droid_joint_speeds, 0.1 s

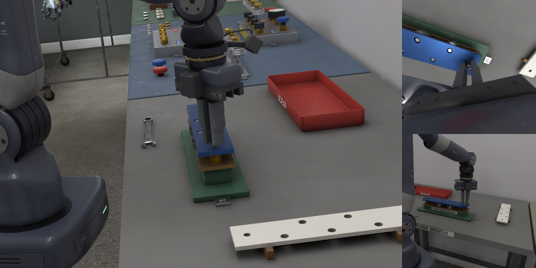R joints 7 16 95 0 69 121, 433 -47 91, 0 1 -100, 78 -63 0, 12. Torso joints 399. Base. Camera 620 -1034 454, -19 92 -34, 98 17 -9

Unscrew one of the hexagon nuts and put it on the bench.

[-0.05, 0.01, -0.01, -0.09, 0.02, -1.96, 1.00, 0.000, 0.000, 0.000, 0.00]
